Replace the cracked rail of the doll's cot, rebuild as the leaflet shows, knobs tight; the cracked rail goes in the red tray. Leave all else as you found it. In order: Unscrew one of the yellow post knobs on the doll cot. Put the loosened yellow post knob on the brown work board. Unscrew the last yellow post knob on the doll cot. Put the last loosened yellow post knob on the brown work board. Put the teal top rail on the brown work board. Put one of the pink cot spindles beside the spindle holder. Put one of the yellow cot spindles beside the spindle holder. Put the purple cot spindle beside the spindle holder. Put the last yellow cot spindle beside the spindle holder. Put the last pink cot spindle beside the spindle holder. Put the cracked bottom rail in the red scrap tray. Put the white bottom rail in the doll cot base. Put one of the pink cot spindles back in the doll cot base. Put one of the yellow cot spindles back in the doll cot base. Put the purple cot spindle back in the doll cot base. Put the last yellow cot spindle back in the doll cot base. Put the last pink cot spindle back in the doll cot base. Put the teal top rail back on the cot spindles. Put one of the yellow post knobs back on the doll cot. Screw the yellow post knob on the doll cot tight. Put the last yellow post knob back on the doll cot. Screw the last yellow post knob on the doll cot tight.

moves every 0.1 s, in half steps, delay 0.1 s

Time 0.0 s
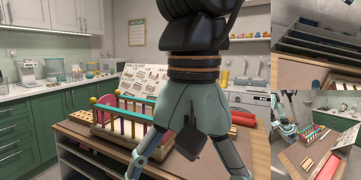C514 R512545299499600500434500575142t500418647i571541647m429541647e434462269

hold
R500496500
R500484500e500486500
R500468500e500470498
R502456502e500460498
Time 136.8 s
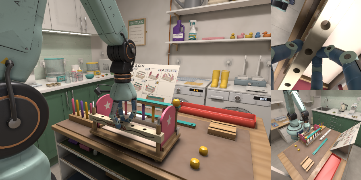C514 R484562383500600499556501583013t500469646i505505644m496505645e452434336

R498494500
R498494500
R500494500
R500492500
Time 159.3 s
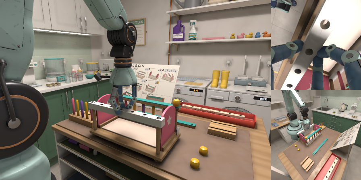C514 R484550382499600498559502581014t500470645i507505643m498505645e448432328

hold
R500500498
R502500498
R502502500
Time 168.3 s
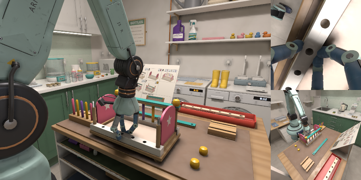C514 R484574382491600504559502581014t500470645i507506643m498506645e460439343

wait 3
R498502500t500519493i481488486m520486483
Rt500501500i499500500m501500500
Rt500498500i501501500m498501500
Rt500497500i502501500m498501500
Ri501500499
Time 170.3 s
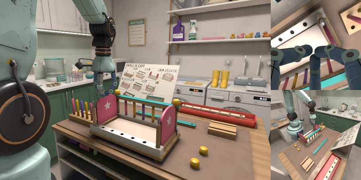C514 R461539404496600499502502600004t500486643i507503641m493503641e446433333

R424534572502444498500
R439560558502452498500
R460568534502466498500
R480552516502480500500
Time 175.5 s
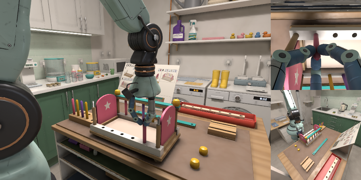C514 R501554367500600503456497590008t500490646i511506647m488507646e451432327

Rt500498500i502501500m498501500
Rt500496500i504502500m496502500
R500502500t500493500i504503500m496503500
Rt500494500m496502500
Rm499500500
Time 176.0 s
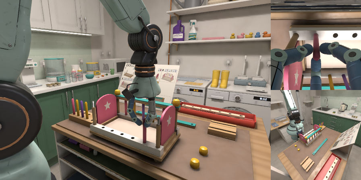C514 R502554367500600503456497590017t500485646i514508647m484509647e451433327

hold
R500482500
R500452500
R482440516t500497501i502501500m499501500
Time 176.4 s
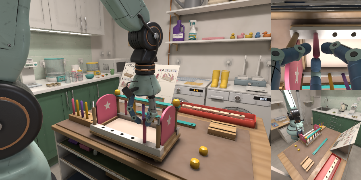C514 R501551367500600503456497590020t500483646i516509647m484509646e450432326

R453446543
R428462565
R417480575
R413490579500500502500
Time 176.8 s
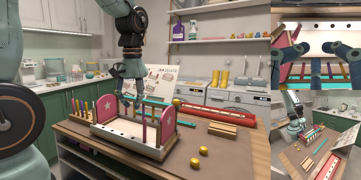C514 R491541376501600502456498590024t500480647i517510647m483510647e443431321

R413492579
R411492581500500502500
R411494579
R411494579500500504500
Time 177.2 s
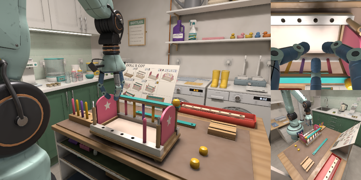C514 R472539393501600501456500590024t500480647i517510647m483510647e444431323

R413492579
R413500579500500502500
R411514579
R413530577500500502500
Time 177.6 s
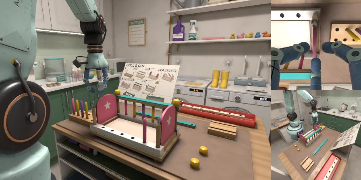C514 R454538410501600500456501590024t500480647i517510647m483510647e445433333

R422544572
R435552559
R453550541500500502500
R473536523
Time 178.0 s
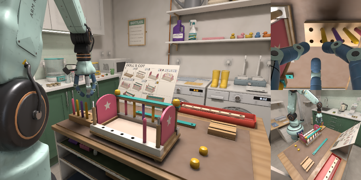C514 R438547424501600499456501590024t500480647i517510647m483510647e442438350

R489518509
R498504502
hold
hold
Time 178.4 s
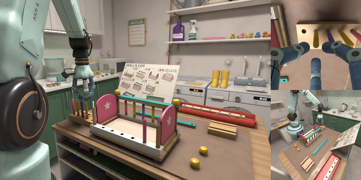C514 R436551425500600499456501590024t500480647i517510647m483510647e441440355

R500516500t500506500i495497500m504498500
R500532500
R500538500t500506500i495497500m504497500
R500532500t500506500i494497500m504497500
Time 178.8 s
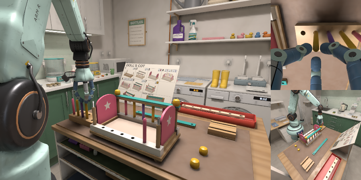C514 R436555426500600499456501590016t500485647i514508647m486508647e441441356

R500518500t500506500i495497500m504497500
Rt500506499i494497499m505498500
Rt500503498i496497497m504498498
Rt500505496i491495494m508496495
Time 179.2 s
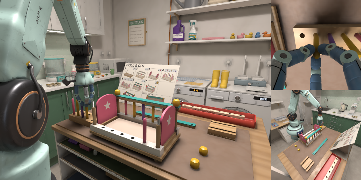C514 R436558425500600499456501590008t500490648i510506648m488507648e441442358

R500498500t500506496i490494494m510495494
R500478500m509495495
R500454500i491495495
R502430500
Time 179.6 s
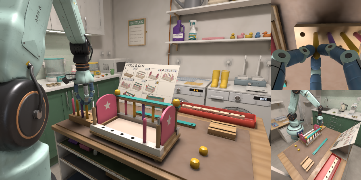C514 R436555425500600499456501590007t500490646i510505647m489506647e441442357

R506412497
R524404481
R544408463
R557410454
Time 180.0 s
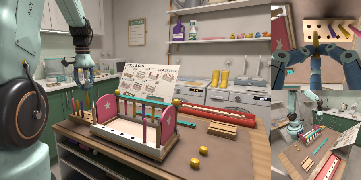C514 R440536423500600500456500590007t500490646i510505647m489506647e442437347

R564414451
R568420445
R571436441
R573478436
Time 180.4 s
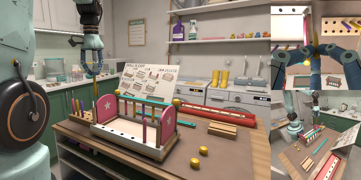C514 R453518411499600500456500590007t500490646i510505647m489506647e444432331

R576522430
R574552428i490496495
R572562429
R572566429
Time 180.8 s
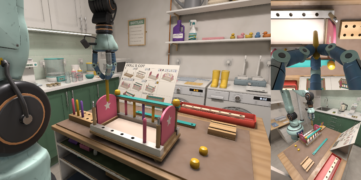C514 R469524396499600500456500590007t500490646i510506647m488506647e443431321

R570566429500498498500
R570568427
R568564431
R559554442
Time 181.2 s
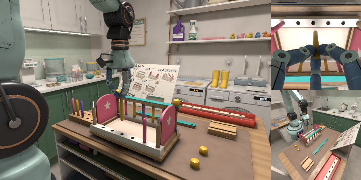C514 R484538381499600500455499589007t500490646i510506647m488506647e442431320

R543540456
R523522476
hold
R500502500
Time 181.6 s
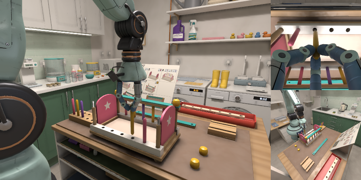C514 R491544374499600500455499589007t500490646i510506647m488506647e444431322

hold
R500502500
R500510496502500498500
R501518492504500498500
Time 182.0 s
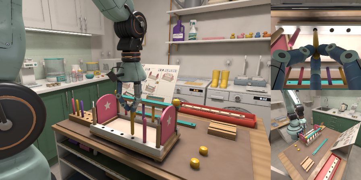C514 R491545374500600500455500589007t500490646i510506647m488506647e444431322

R501526494t500505498m510496495
R500530498502500500500
R502532500
R500530500
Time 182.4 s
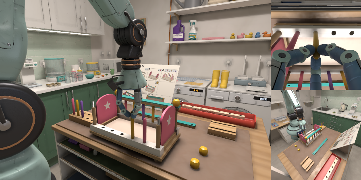C514 R491551373500600502455498589007t500489647i510506647m489506647e446431324

R500518500
hold
hold
Rt500504498i493497496m507497496
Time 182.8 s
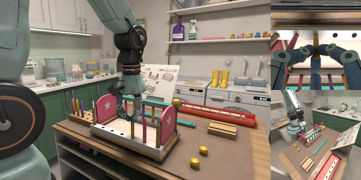C514 R491554373500600502455498589007t500490647i510506647m489506646e448432326

Rt500501500i497499499m503499499
Rt500499500i501501500m499501500
Rt500497500i503502500m497501500
Rt500495500i504502500m496502500
Rt500494500i505502500m496503500
Rt500496500i503501500m499501500
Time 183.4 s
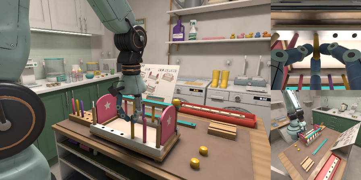C514 R492554373500600502455498589015t500485647i513508647m485508647e448432326

hold
R500494500
R498466504
R489438511t500498500i502502500m498501500
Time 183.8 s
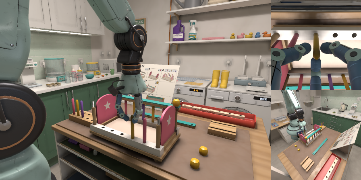C514 R491553373500600502455498589019t500482647i515508647m485509647e448432326

R458442538
R427462564t500498500
R410476583
R408484586500500502500
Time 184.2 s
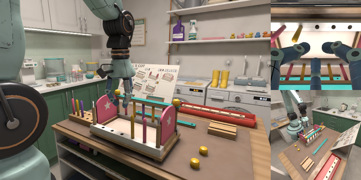C514 R481542382501600502455499589023t500480647i517510647m483510647e443431320

R406486586
R408488584500500504500
R404492586
R406498584500500502500
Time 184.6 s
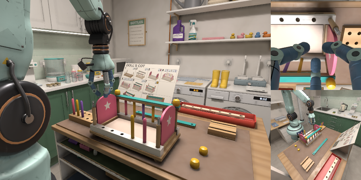C514 R461539401501600501455500589024t500480647i517510647m483510647e444432327

R408514582500500502500
R408530582
R408540582
R415544577500500502500
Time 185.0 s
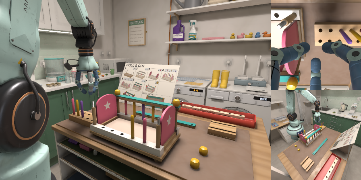C514 R442542418501600500455501589024t500480647i517510647m483510647e443435342

R435542559
R453538541
R476524521
hold
